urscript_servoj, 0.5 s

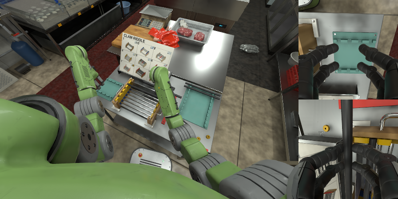R joints -33 11 32 74 119 127 -3, 558 33 147, 35 -9 -93, -91 22 -36, 10, tips 18 -13 146, 18 13 145, -18 12 145, -18 -13 146. L joints 36 5 67 37 126 140 -13, 478 482 167, 0 0 -100, 24 97 0, 34, tips 18 25 147, 18 -25 147, -18 -24 146, -18 25 147. Torso joints 762. Base. Head 13 60. Camera 99 17 784, 49 11 -87, 23 -97 0
servoj([-0.5732, 0.1926, 0.5583, 1.2898, 2.0841, 2.2153, -0.0604]) # right
rq_move(235) # right
set_thumb([0.018, -0.013, 0.146]) # right
set_index([0.018, 0.013, 0.145]) # right
set_middle([-0.018, 0.012, 0.145]) # right
set_ring([-0.018, -0.013, 0.146]) # right
servoj([0.6232, 0.0898, 1.1715, 0.6386, 2.2048, 2.4410, -0.2339]) # left
rq_move(187) # left
set_thumb([0.018, 0.025, 0.147]) # left
set_index([0.018, -0.025, 0.147]) # left
set_middle([-0.018, -0.024, 0.146]) # left
set_ring([-0.018, 0.025, 0.147]) # left
set_torso([0.762])
set_base([0.000, 0.000, 0.0000])
set_head([0.2285, 1.0452])

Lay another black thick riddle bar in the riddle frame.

servoj([-0.7990, 0.3839, 0.4115, 1.1202, 2.1026, 2.1284, 0.2280]) # right
rq_move(255) # right
set_thumb([0.018, 0.001, 0.140]) # right
set_index([0.018, -0.006, 0.137]) # right
set_middle([-0.018, -0.006, 0.137]) # right
set_ring([-0.018, 0.006, 0.137]) # right
servoj([0.6229, 0.0887, 1.1727, 0.6390, 2.2046, 2.4419, -0.2341]) # left
rq_move(186) # left
set_middle([-0.018, -0.025, 0.147]) # left
set_base([0.000, 0.000, -0.0001])
set_head([0.2261, 1.0423])
